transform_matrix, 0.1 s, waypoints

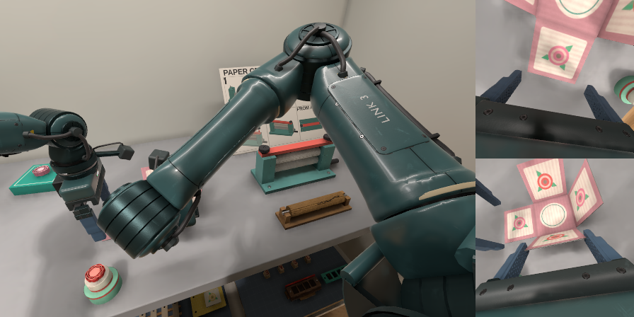R 417 -74 74, 65 -15 -74, -24 -97 -1, 96. L 536 36 41, 1 0 -100, -98 18 -1, 110. Base. Camera 104 -48 397, 71 -45 -55, -54 -84 0
right matrix: 0.719 -0.239 0.653 0.417 -0.186 -0.971 -0.152 -0.074 0.670 -0.012 -0.742 0.074; gripper: 0.096
left matrix: -0.179 -0.984 0.011 0.536 -0.984 0.179 0.004 0.036 -0.006 -0.010 -1.000 0.041; gripper: 0.110
base: 0.000 0.000 0.000

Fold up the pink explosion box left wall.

right matrix: 0.725 -0.223 0.652 0.416 -0.174 -0.975 -0.140 -0.074 0.666 -0.012 -0.746 0.074; gripper: 0.085
left matrix: -0.182 -0.983 0.007 0.536 -0.983 0.182 0.001 0.035 -0.002 -0.007 -1.000 0.037
